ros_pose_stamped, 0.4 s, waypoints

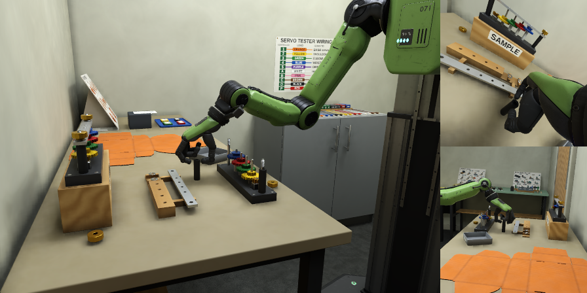R 584 -328 43, 2 -1 -100, 87 -49 3, 15, tips 17 26 106, 17 68 108, 7 44 74, -10 40 66. Base. Camera 1042 402 312, -58 -78 -24, -80 59 0
pose: {position: {x: 0.5843, y: -0.3277, z: 0.0426}, orientation: {x: 0.864, y: 0.503, z: 0.006, w: 0.011}}
gripper: {position: 0.0146}
thumb: {thumb_x: 0.0174, thumb_y: 0.0261, thumb_z: 0.1064}
index: {index_x: 0.0171, index_y: 0.0677, index_z: 0.1082}
middle: {middle_x: 0.0066, middle_y: 0.0438, middle_z: 0.0743}
ring: {ring_x: -0.0100, ring_y: 0.0398, ring_z: 0.0658}
base: {forward: 0.0000, left: 0.0000, turn_left: 0.000}

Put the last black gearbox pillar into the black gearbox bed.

pose: {position: {x: 0.5843, y: -0.3279, z: 0.0384}, orientation: {x: 0.863, y: 0.504, z: 0.006, w: 0.012}}
gripper: {position: 0.0094}
thumb: {thumb_x: 0.0174, thumb_y: 0.0311, thumb_z: 0.1064}
index: {index_x: 0.0181, index_y: 0.0617, index_z: 0.1082}
middle: {middle_x: 0.0066, middle_y: 0.0439, middle_z: 0.0741}
ring: {ring_x: -0.0100, ring_y: 0.0400, ring_z: 0.0652}
